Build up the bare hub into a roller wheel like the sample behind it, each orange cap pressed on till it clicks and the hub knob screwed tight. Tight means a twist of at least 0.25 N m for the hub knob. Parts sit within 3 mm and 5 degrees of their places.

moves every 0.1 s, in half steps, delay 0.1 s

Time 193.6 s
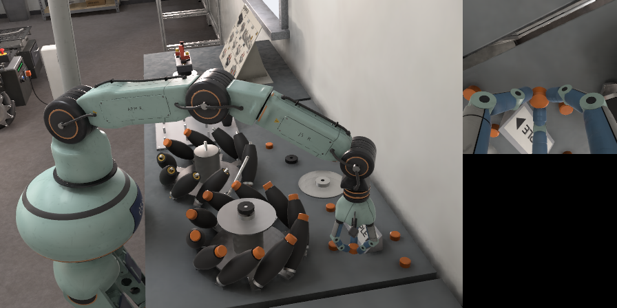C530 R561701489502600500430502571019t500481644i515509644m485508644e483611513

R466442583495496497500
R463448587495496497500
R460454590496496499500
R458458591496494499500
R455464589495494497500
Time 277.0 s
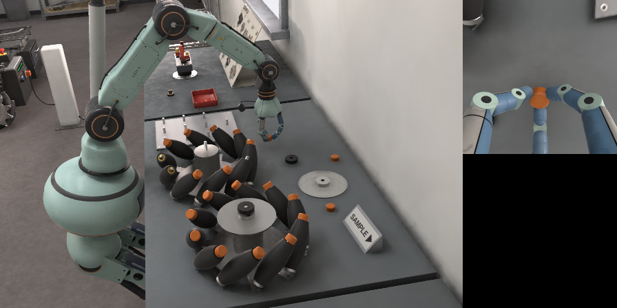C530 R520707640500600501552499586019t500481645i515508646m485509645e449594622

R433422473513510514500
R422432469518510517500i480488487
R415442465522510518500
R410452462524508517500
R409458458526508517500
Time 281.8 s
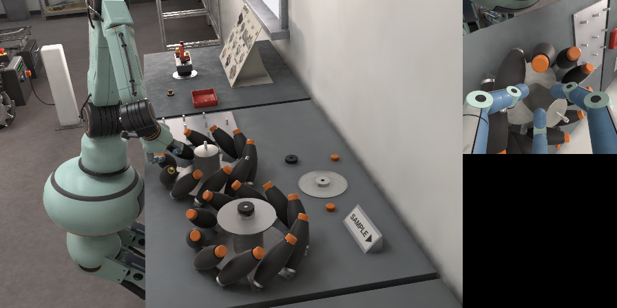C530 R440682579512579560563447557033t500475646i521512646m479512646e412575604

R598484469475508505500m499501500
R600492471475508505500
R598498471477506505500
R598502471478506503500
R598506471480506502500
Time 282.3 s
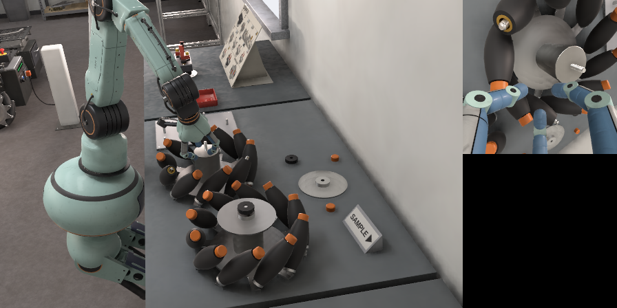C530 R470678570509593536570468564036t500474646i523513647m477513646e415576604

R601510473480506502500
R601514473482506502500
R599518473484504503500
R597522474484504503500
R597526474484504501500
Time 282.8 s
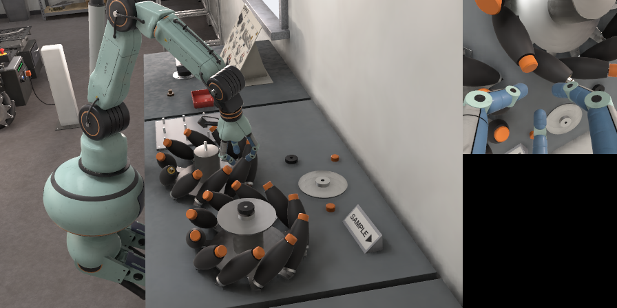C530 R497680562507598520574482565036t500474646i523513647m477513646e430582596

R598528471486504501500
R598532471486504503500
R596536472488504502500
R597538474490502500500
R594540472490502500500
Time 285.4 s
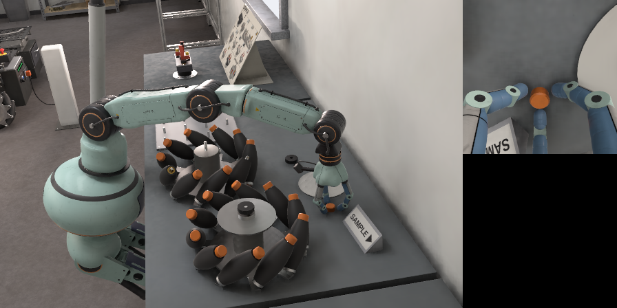C530 R558715545504600499577498563036t500474646i523513647m477513646e475643579

hold
Ri495497500
Rt500505500i495497500m504498500
Rm504498500
Rm504498500
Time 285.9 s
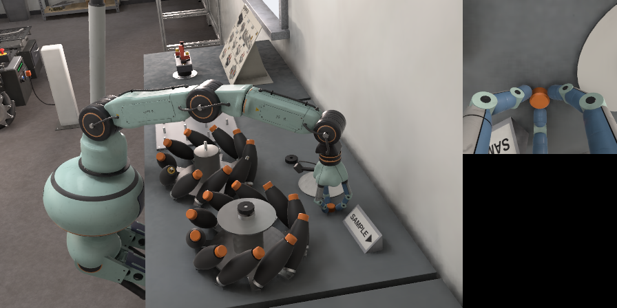C530 R558715545504600499577498563026t500479646i517510647m481511646e475643579

Rt500503498i494497497m504497498
Rt500510495i486492492m512492493
R500498500t500513493i482489489m516490490
R498482500500502502500t500512494i485491491m515491491
R492464502503504504500t500513494i485491491m516491491
R469452507506510507500i483491491m517490491
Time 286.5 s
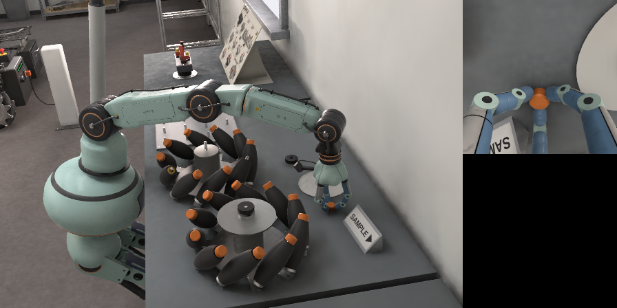C530 R557713545503600499578498563020t500482646i514508646m483510646e475643579

R444446514508518511500t500514493i483490490m518490490
R423442520509522514500
R412446520510524518500
R406448520512526520500
R406452520512524520500
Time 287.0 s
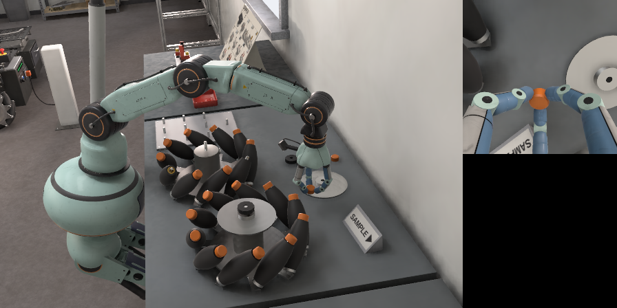C530 R541699549493600506587503549020t500482646i514508646m484510646e467622581

R406454520512524520500
R402458519512526520500
R400462519512526520500
R399464517513526522500
R401466517515526521500m517488489
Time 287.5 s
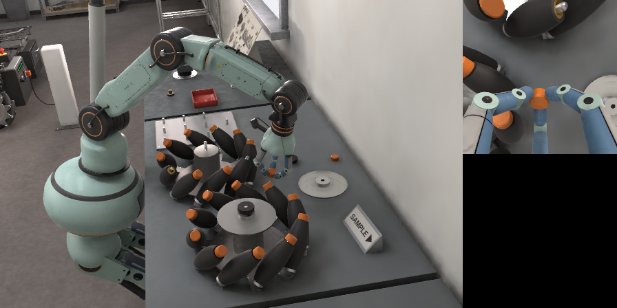C530 R514687554480596520595514528020t500482646i514508646m484510646e454603583

R399470515514526519500
R397474513512526520500
R396478512513526522500
R396482510513526522500t500515493i482490490m518489489
R396488510513526522500
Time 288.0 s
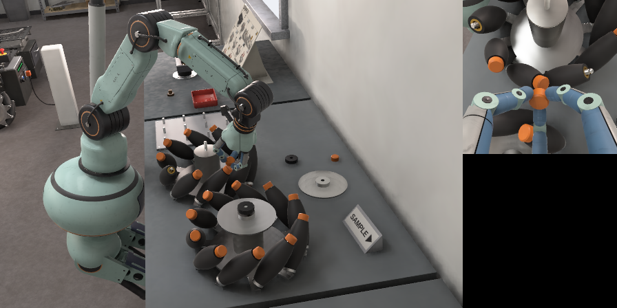C530 R488680559472589536596527508020t500482646i514508646m483509645e441592585

R395496508515528521500
R395506506514528519500
R396518503512526520500
R405528506512524520500
R431534510510520516500t500514493i483491491
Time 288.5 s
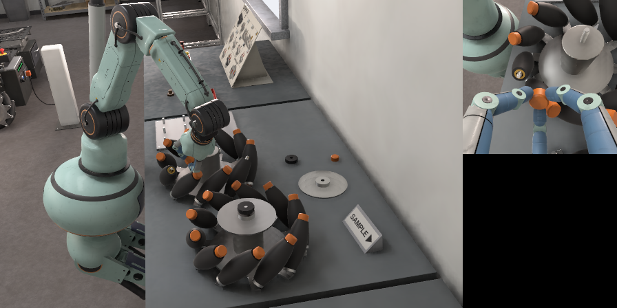C530 R460679561469578554589544488020t500482646i514508646m483509646e431586584

R460532513506512511500
R483518508
R496506503501500504500
hold
hold
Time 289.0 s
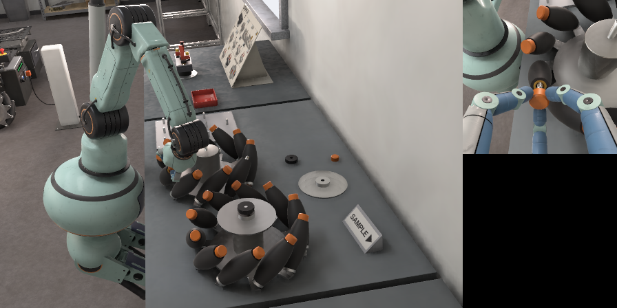C530 R446686564468571563582554480020t500482646i514508646m483509645e431587581

R497508507494496501500
R493514514488494501500
R492518518490496500500
R492518518496498501500i484490491m517489490
R493520516
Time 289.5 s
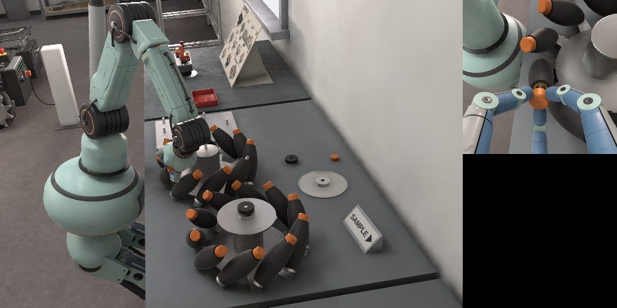C530 R445688566466574559582554480020t500482646i514508646m483509645e430585584

R493518516
R494512511
R495506505
R498500498t500516492i482491490m517489490
R501494494i481490490m518488490
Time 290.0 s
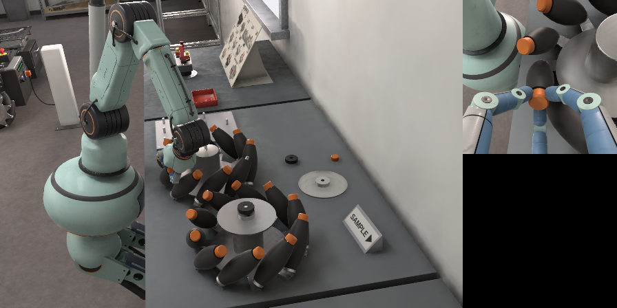C530 R445691569466574558582554480019t500482646i514507645m484509645e430585585

Ri481490489m518488489
Rm518487489
Rm517487489
hold
R501498496t500511495i486492492m512491493
Rt500504499i495497498m504497498
R501496494t500499500i501501500m499501500
Rt500497500i503502500m497502500
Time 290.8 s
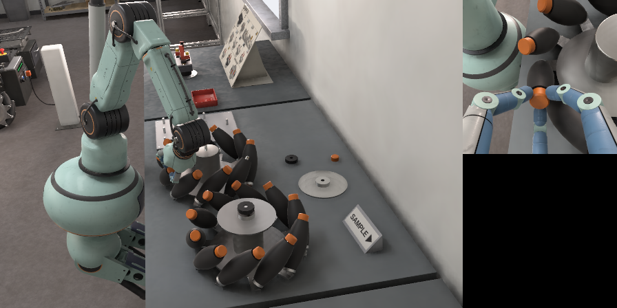C530 R445690568465574558582554480021t500481646i516508647m484510646e430586585

R503494493t500495499i503502499m496502500
R509482484500498498500t500493500i506504499m494503500
R519468476499494496500t500495501m496502501
R543456473496484491500
R565452478495476487500i501501501
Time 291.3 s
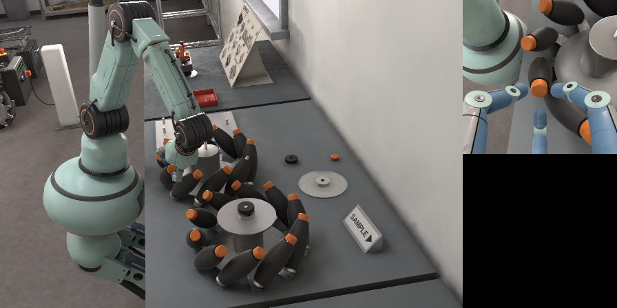C530 R448685564465575556584552482036t500474646i523513646m478513646e430585585

R585458495494472483500
R597470512494472483500
R601482526494470483500
R601492534494472483500
R600500538494472481500
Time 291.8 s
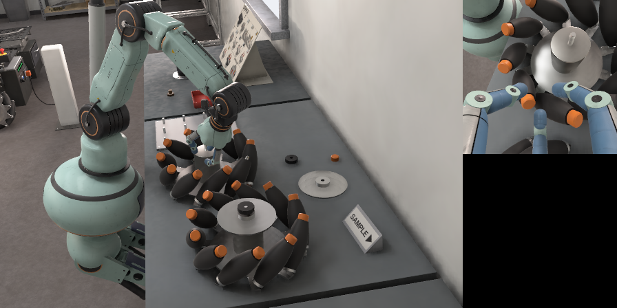C530 R470676564464583543592539502037t500474647i523513647m477513647e435586589

R598504541494472481500
R597508543494472481500
R597514545496472482500
R598516547496472482500
R596520547494472481500
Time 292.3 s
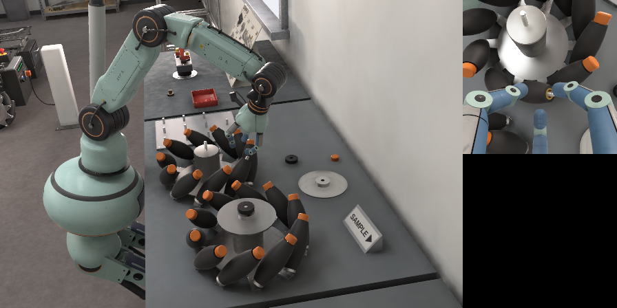C530 R497678575468590529593525526037t500474647i523513647m478513646e444592594

R591522546494472481500
R594524548494472481500
R592526548494474481500
R590528549494474481500
R590530549496472482500
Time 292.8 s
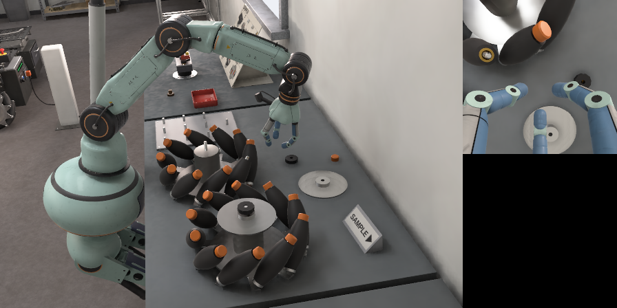C530 R526684590478597515585511551037t500474647i523513647m478513646e456601599

R592534548496472482500
R592538548494472481500
R590538549494472481500
R587540547494474481500
R587546547494474481500
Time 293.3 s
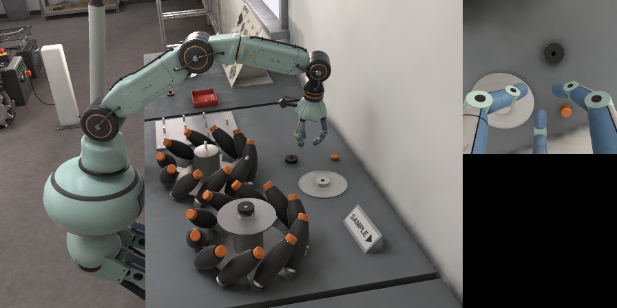C530 R551693603491599506569502572037t500474647i523513647m478513646e470617605

R583548544494474483500
R576552541494474483500
R555550529497480486500
R530540514498490492500
R513524505499494494500
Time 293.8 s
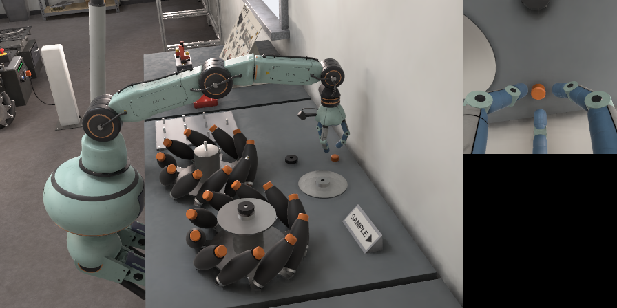C530 R570705613503600501552498585037t500474647i523513647m478513646e480640612

hold
hold
R509514494500502500500
R518528490
R515538493
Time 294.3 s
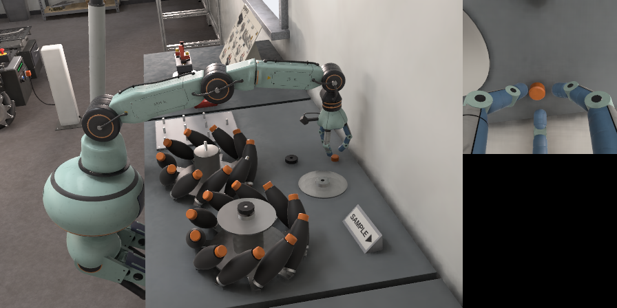C530 R572709613505600500551497586037t500474647i523513647m478513647e481644612

R505536497
R500520500
hold
hold
Rt500506500i495497500m504497500
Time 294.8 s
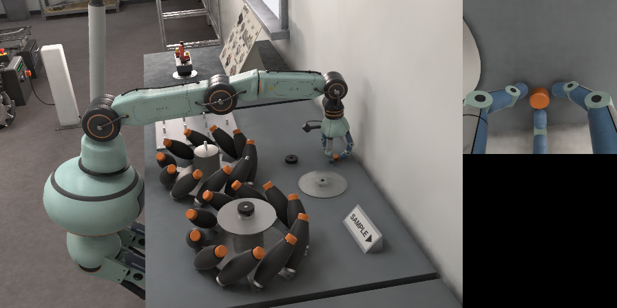C530 R573715612505600500552497586037t500474647i523513647m478513646e483653612

hold
Rt500506500i495497500m504497500
Rt500505500i495497500m504497500
Rt500501499i498499499m501500499
Rt500508497i490494495m509495496
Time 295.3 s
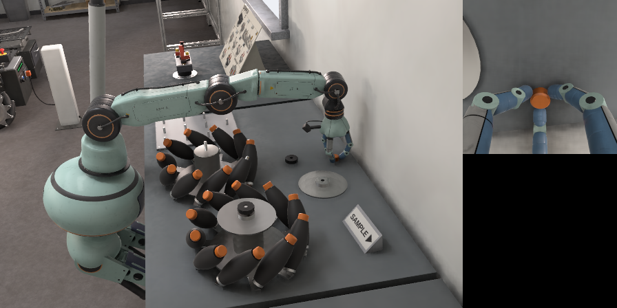C530 R573715612505600500552497586024t500481647i518510647m482510647e483653612

R498498498t500514493i483490490m517490491
R485482497498500502500t500515493i481489489m519489490
R469462496495500505500
R444452487488498513500m517490491
R423448475484498520500t500513494i483491491m516490491
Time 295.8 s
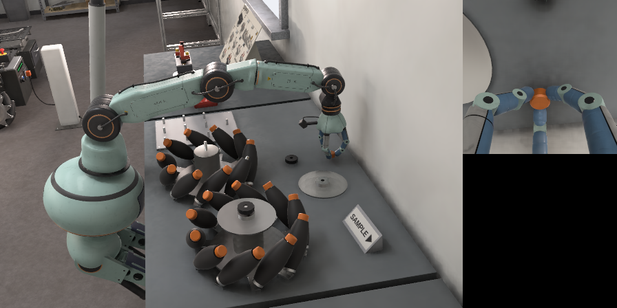C530 R568710611502600497551501586020t500483646i516508646m484509646e481643612

R415448467481498524500
R413452463479496527500
R413456463479496527500t500512494i484491491m516491491
R410458462477498527500
R410460462477498527500i485491492
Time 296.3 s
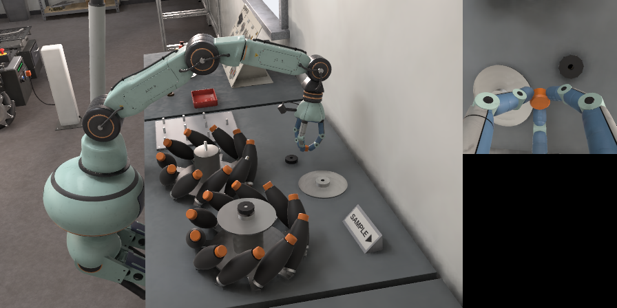C530 R544697601481596479546527585020t500483646i515509646m484509646e472621613

R411462464478496529500
R409462464478496529500i484491491
R411464464478498529500
R411470464478498529500
R415478467479498527500
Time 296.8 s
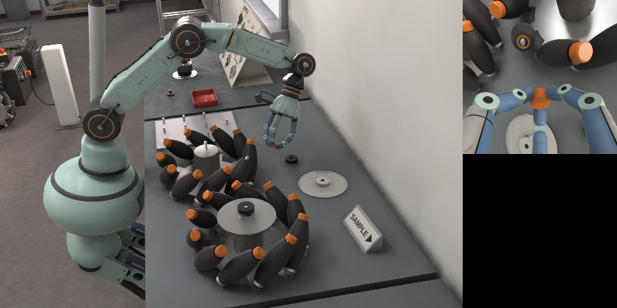C530 R521687592462584461535552578020t500483646i516508646m484510646e463607614

R433492471482498520500
R459506478488498513500
R479508486494500509500
hold
hold
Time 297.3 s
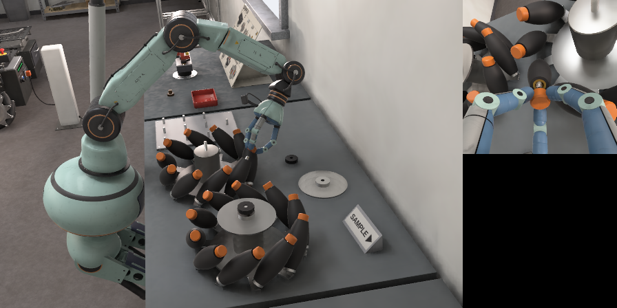C530 R505686584450571450524566571020t500483646i516508646m484510646e459603613

hold
R493506495504496491500
R486510491509494484500
R483512487505496487500i484492491m515489491
R485518485
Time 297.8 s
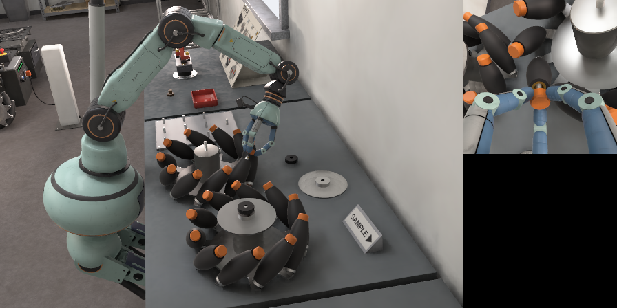C530 R504687583456576452527562574020t500483646i516508646m484510646e456599613

R487520486
R487518488502500500500
R492510493m517491491
hold
R500500500t500514493i484490491m519490489
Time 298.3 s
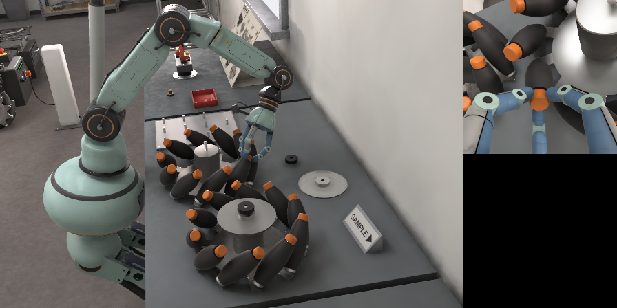C530 R501691581458577452527561574019t500483645i514509645m483508645e454597612

R505494505t500515493i483489491m520489489
hold
R503496504m519490489
hold
Rt500514494i484491491m517491491
Rt500510496i488493494m513493494
R503496504t500503498i496497498m505498498
R505494503t500499500i501500500m499500500
Rt500497500i503502500m498502500
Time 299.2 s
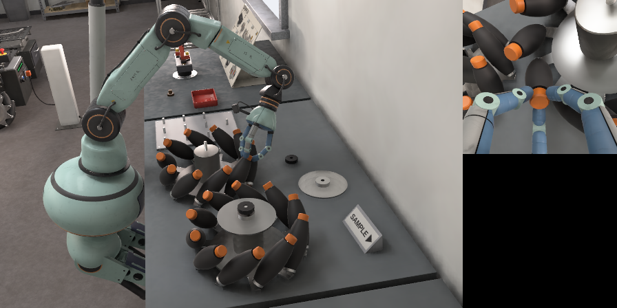C530 R502690581458577452527561574021t500482647i515509646m483508646e454597612

R505492505t500496500i504502500m496502500
R513484512t500483499i515509499m485509499
R522474516502502498500t500478500i520512500m482511500
R537466513507508492500i516510500
R554464503512514487500
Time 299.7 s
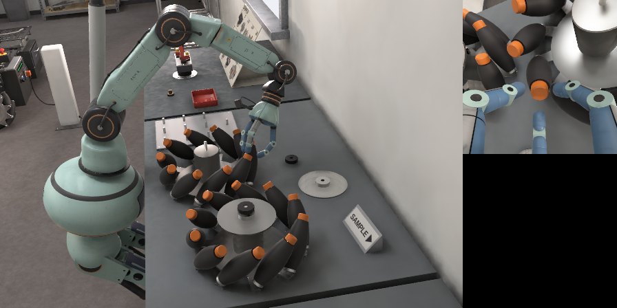C530 R504686583458577453528561574050t500466646i528516646m471516646e454598612

R562476493513518483500
R563490487514522479500
R564504485515522476500m499501500
R566512484513520475500
R568520484513522475500
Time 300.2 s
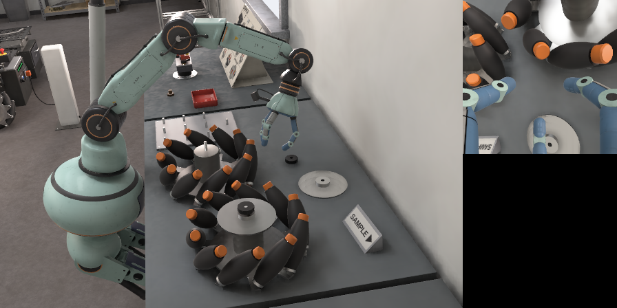C530 R519681583464588468548547574069t500457647i537522646m463521646e460603608

R569526486513522475500
R569534486513522475500
R569540488511522475500
R569546488511524475500
R569552490512524477500
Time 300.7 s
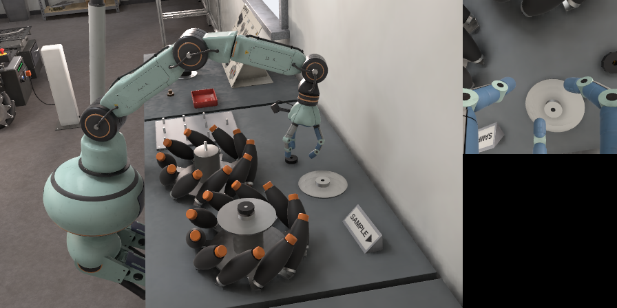C530 R538688579480597486570525567070t500457647i537522646m463521646e467614601

R565558490512524477500
R560562496512522479500
R542554497507516484500
R524542499504510491500
R510524500
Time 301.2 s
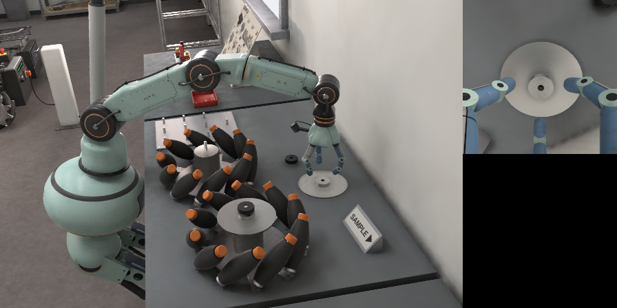C530 R556703578497600498586504551070t500457647i537522646m463521646e474628596

hold
R500500500500500498500
hold
hold
R496520499t500506500i495497500m505498500
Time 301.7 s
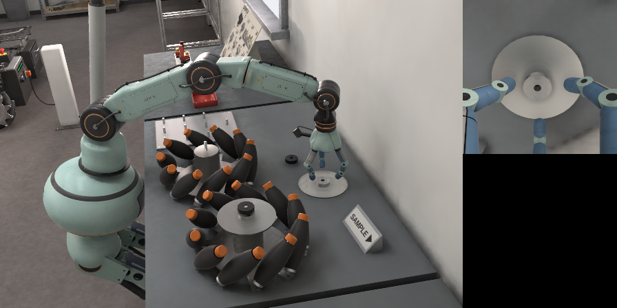C530 R558707578500600500587500549070t500457647i537522646m463521646e475629595

R494540499t500512500i490494500m510495500
R496534499t500512500i490494500m510494500
R500518500t500512500i490494500m510494500
R500510500t500505500i496497500m503498500
R500504500t500504500i496497500m503498500
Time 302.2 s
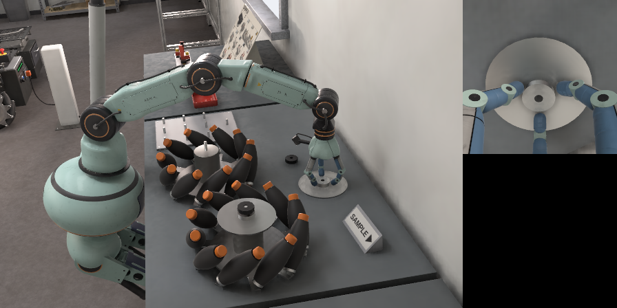C530 R558713577500600500587500549046t500470647i527516647m473516646e475630595

Rt500502499i498499499
Rt500507497i492496497m508496497
Rt500512496i487493495m513493495
R500496500t500512495i486492494m514492494
R500476500t500512496i486491494m514491494
R496452501i487491494m513491494
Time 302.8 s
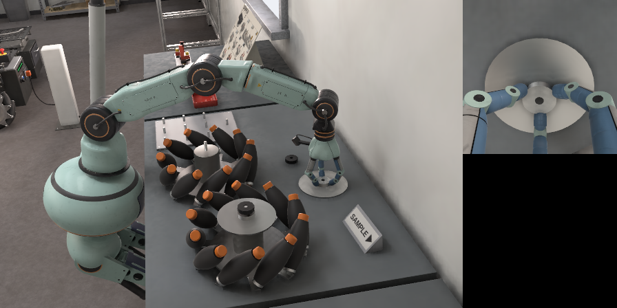C530 R558714577500600500587500549036t500474646i522514646m477514645e475630595

R478430503t500511496i488491494m512492495
R460416504i489492495
R442418508498502500500t500510496m511493495
R431424510i490493495
R419432515m510493496
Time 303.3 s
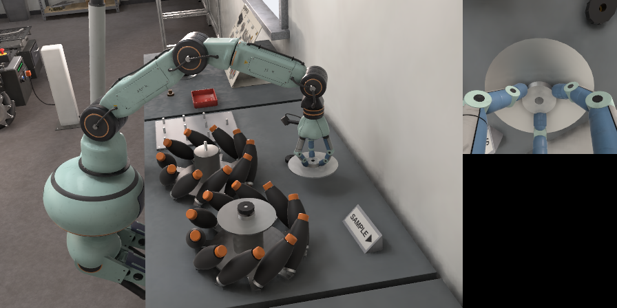C530 R550696578501600499588500548036t500474646i522513646m477514645e467614597

R417442515
R413448516
R408454519
R406460520
R406466520
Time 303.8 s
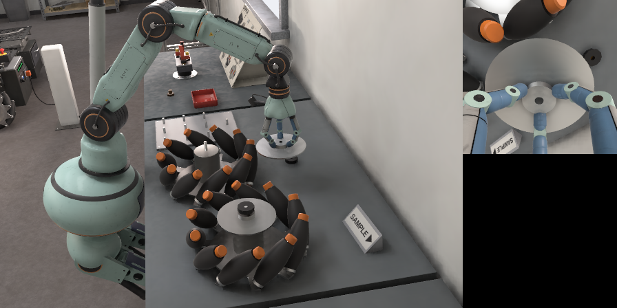C530 R524680583501600499588500548036t500474646i522513646m477514646e446591603

R402470520
R401476523
R401482523
R399486523
R401492525i491492496
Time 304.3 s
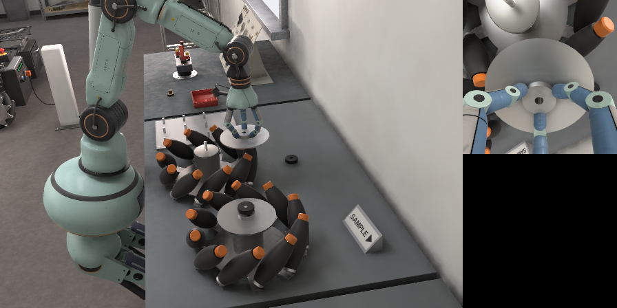C530 R497674589501600499588500548036t500474646i522513646m477514646e421578609

R403498524
R406504522
R416508520502498502500
R442512514
R467516509
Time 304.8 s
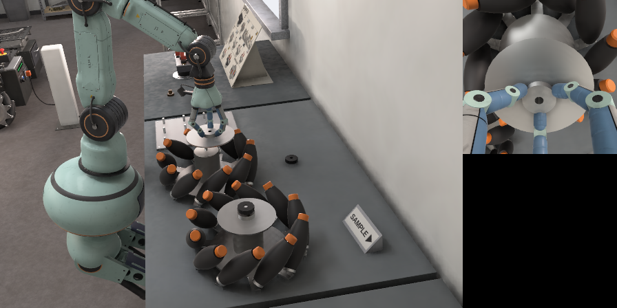C530 R472675595501600499587499549037t500473646i522513646m477514646e398573614

R487512505
hold
R500498500500500502500
hold
hold
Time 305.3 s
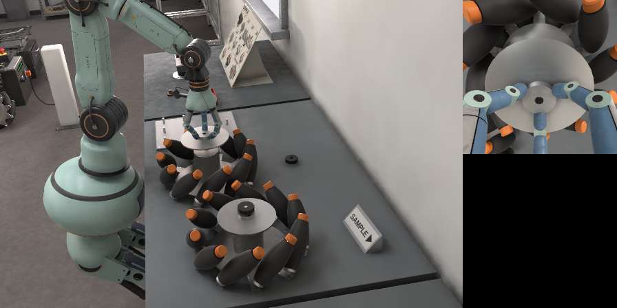C530 R469677596500600500587500549037t500473646i522513646m477514646e395572615

hold
R500504498
R502508498
R502510498
R500510498
R500508498
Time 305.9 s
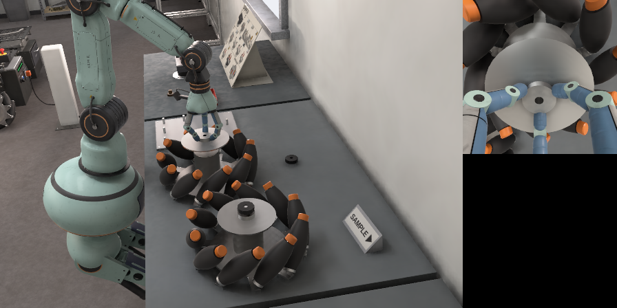C530 R469679596500600500587500549037t500473646i522513646m477514646e397572615

R500508500
R500510500
R500510500
R498510500
R498510500
